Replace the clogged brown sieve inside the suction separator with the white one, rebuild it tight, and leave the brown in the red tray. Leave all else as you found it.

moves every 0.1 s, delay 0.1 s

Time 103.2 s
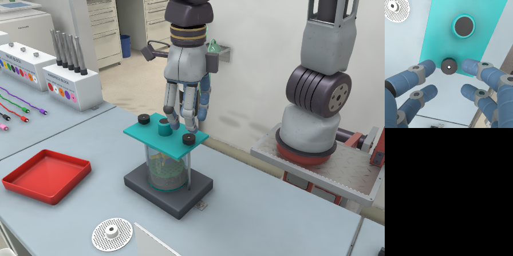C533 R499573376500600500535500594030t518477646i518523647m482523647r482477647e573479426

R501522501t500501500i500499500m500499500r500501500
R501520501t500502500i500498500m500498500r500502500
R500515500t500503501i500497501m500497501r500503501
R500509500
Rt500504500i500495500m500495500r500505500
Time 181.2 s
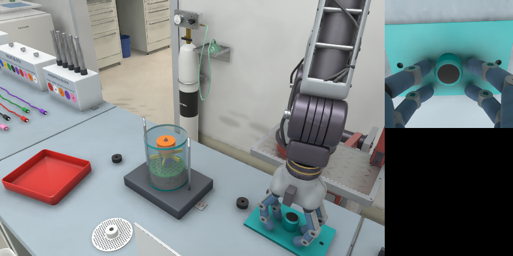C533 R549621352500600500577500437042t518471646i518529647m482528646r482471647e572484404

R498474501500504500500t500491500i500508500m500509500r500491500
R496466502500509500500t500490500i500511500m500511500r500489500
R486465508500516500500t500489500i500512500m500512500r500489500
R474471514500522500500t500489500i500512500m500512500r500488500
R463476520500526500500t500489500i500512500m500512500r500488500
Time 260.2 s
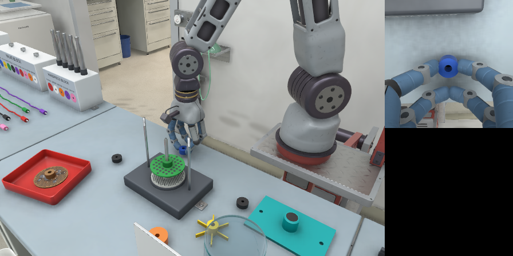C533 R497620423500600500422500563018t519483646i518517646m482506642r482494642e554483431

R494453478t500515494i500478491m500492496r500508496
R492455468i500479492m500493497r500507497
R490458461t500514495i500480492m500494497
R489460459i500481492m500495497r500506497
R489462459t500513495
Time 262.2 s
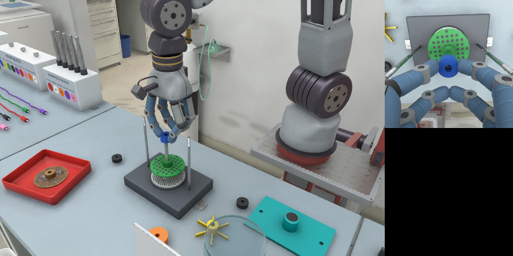C533 R489589390500600500422500563019t519483647i518517647m482506642r482494643e563481425

R501526500
R500526500
R500521500
R500513500t500509497i500486495m500496499
R501506500t500503499i500495499m500499500r500501500
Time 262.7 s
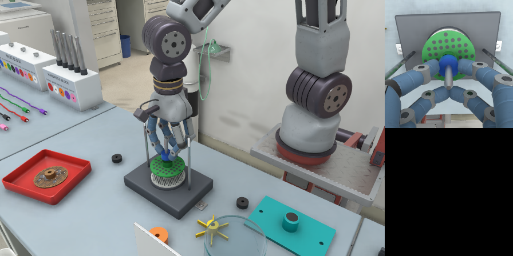C533 R489601390501600500422500563019t519483647i518517647m482506642r482494643e557483422

Rt500499500i500501500m500501500r500499500
hold
Rt500499500r500499500
Rt500499500i500501500m500501500r500499500
Rt500497500i500503500m500503500r500497500
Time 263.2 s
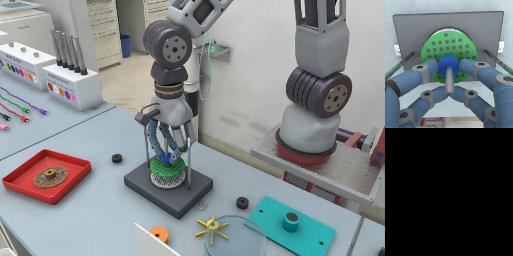C533 R489603390500600500422500563023t519481647i518519647m482508643r482492643e557483422

Rt500494500i500507500m500511502r500489502
Rt500493500m500514503r500486503
Rt500496500m500513503r500487503
Rm500509502r500491502
hold
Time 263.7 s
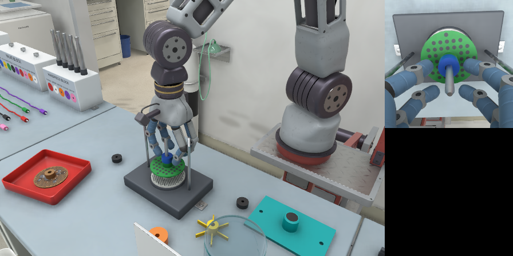C533 R489603390500600500422500563036t519474647i518526647m482522646r482478646e557483421

Rm500503501
Rr500498500
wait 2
R500494500t500501500i500499500
R499486500
R499474500r500501500
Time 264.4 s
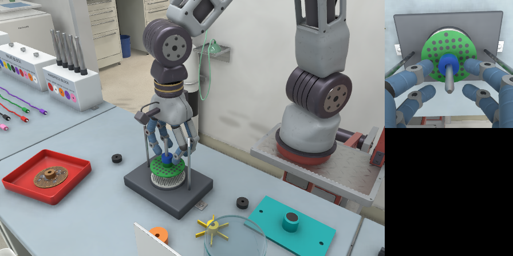C533 R489601390500600500422500563036t519474647i518526647m482525647r482474647e557483422

R500465500
R500457500
R501456498
R505457493
R510462486
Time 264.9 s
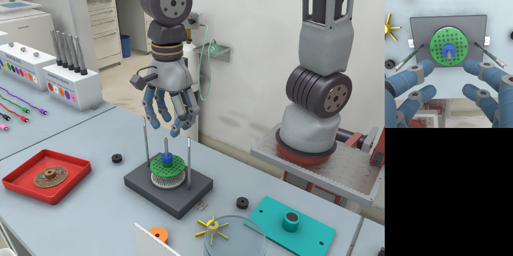C533 R489581389500600500422500563035t519475647i518526647m482525647r482475646e566480426

R517475476
R524490467
R529505462500500500500
R530515461
R528524462
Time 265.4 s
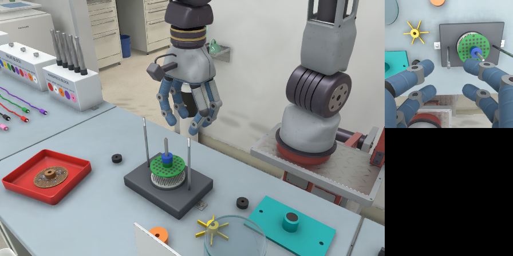C533 R501574374500600500422500563035t519475647i518526647m482525647r482475646e572479426

R525530465
R522538471
R518544477
R513548484
R508550490
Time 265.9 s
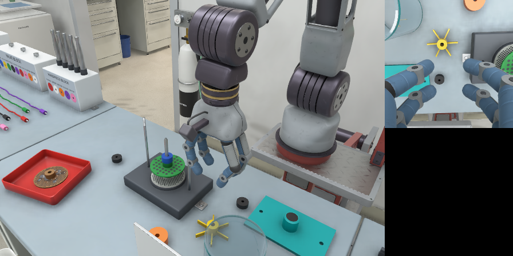C533 R512593359500600501422500563035t519475647i518526647m482525647r482475646e569481417

R504549495
R502544499
R501532500
R500520500
R500509500
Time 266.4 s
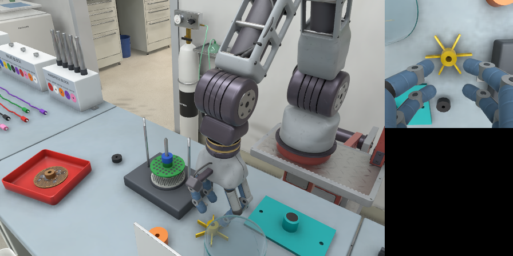C533 R514615357500600500422500563035t519475647i518526647m482525647r482475646e559486406

hold
R500500500
hold
R500501500
R500505500
R500510500t500502500i500497500m500498500r500501500
R500512500t500506500i500494500m500494500r500505500
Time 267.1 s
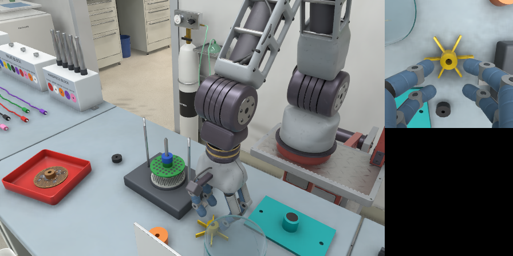C533 R514617357500600500422500563035t519475647i518526647m482525647r482475646e558486405

R500511500m500491500r500508500
R500507500t500506500i500494500m500494500r500505500
Rt500506500i500494500m500494500r500505500
Rt500501500i500498500m500498500r500501500
Rt500506497i500490496m500491496r500508497
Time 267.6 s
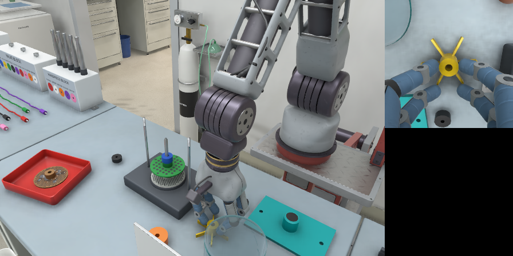C533 R514621357500600500422500563021t519482647i518519647m482517647r482482646e556488402

Rt500511495i500483492m500485493r500515494
Rt500515494i500479491m500481492r500519492
R500499500m500487494
R500493500t500516494i500478492m500490496r500511496
R500484500i500478491
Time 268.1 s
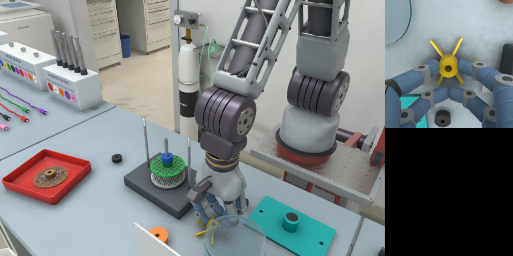C533 R514621357500600500422500563018t519483646i518517646m482505642r482493642e556488402

R500469500
R499455500t500512495i500481493m500493497r500506497
R499446500t500507497i500489496m500500501r500499500
R499444500
R496443504t500509497i500487495m500498499r500502499
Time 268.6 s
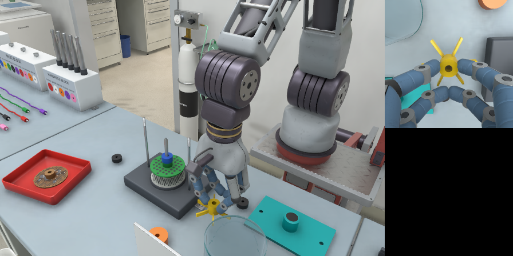C533 R514603357500600500422500563018t519483646i518517647m482506643r482493643e564483412

R492445510t500511496i500485494m500495497r500505498
R485451520t500513495i500483493m500493496r500507497
R478459529t500514494i500481492m500492496r500509496
R471472537t500515494i500479491m500490495r500510495
R468484542
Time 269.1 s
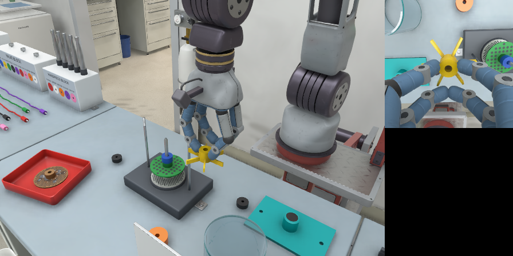C533 R508576365500600499422501563018t519483646i518517646m482505643r482493643e573480423

R466495545
R467503545
R473516536
R482525525
R490527513
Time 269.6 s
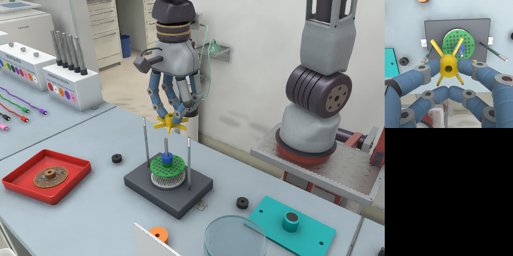C533 R492575386501600499422501563017t519484646i518517646m482505642r482493643e570480427

R496520506t500513495i500481493m500493497r500507497
R499511501t500508497i500488496m500499500r500501500
Rt500506498i500491497m500502501r500498501
hold
hold
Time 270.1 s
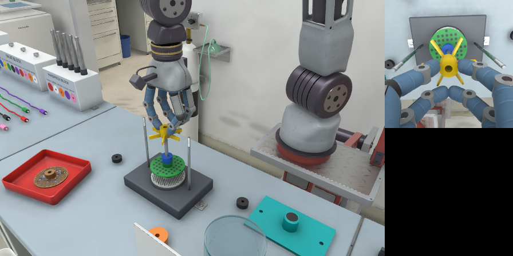C533 R489583390500600500422500563018t519483646i518517647m482506643r482492644e566480426

R500504500
R500508500
R500512499
R501514500
R500520500
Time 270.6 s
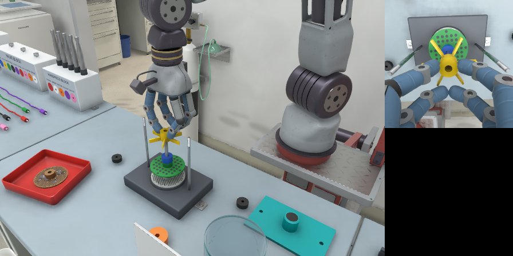C533 R489586390500600500422500563019t519483647i518518647m482507644r482491644e565481425

R500524500
R500522500
R500515500t500505499i500492498
R500508500t500502499i500497499
Rt500500499i500501500
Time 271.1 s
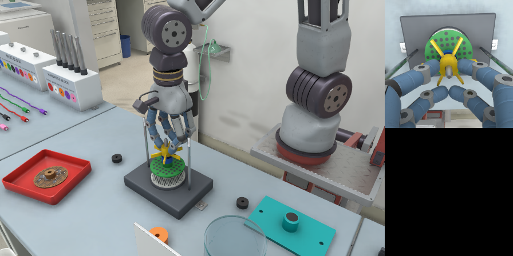C533 R489596390500600500422500563019t519483647i518518647m482507644r482491644e560482423

Rt500499500m500501500r500499500
Rt500499500i500501500m500502500r500498500
Rt500499500i500501500m500502500r500498500
Rt500497500i500503500m500504500r500496500
Rt500494500i500506499m500511501r500490501
Rt500494500m500514502r500488502
